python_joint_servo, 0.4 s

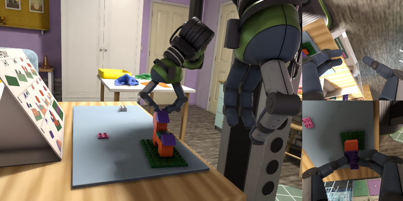R joints -61 3 103 -39 -87 -118, 376 118 120, 4 0 -100, -99 12 -4, 21, tips 0 -19 128, 12 19 130, -12 19 130. L joints 33 -3 123 -19 -84 -153, 415 470 192, 1 1 -100, 43 90 1, 43, tips 0 31 129, 12 -30 131, -12 -30 130. Torso joints 652. Base. Camera 617 661 278, -35 -91 -21, -94 34 7
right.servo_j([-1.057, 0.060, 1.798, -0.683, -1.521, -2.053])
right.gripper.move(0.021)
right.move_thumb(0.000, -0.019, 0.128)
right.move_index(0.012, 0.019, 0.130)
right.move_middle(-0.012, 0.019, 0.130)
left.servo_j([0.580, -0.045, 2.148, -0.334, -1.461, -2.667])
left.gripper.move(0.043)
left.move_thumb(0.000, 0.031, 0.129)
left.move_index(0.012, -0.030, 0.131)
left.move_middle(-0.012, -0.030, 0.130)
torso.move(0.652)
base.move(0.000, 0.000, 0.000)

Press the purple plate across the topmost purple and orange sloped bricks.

right.servo_j([-1.055, 0.061, 1.803, -0.678, -1.532, -2.061])
right.gripper.move(0.019)
right.move_thumb(0.000, -0.018, 0.127)
right.move_index(0.012, 0.018, 0.129)
right.move_middle(-0.012, 0.018, 0.129)
left.servo_j([0.580, -0.044, 2.150, -0.334, -1.464, -2.668])
torso.move(0.651)
